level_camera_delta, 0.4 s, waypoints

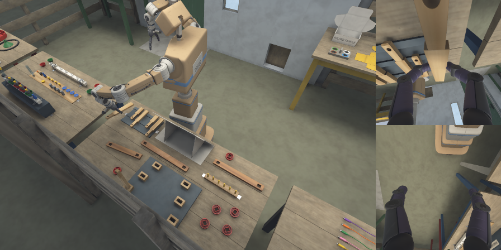R -328 1009 1686, 0 100 0, -39 0 -92, 126, tips 0 -74 146, 0 74 147. L -596 1236 1126, 15 92 37, -77 -12 63, 27, tips 0 22 145, 0 -22 146. Base. Camera 2200, -3 79 61, 100 4 0

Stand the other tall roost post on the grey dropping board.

R500500500500500500500 L415430471483520549485t500468484i500545472 B500500500
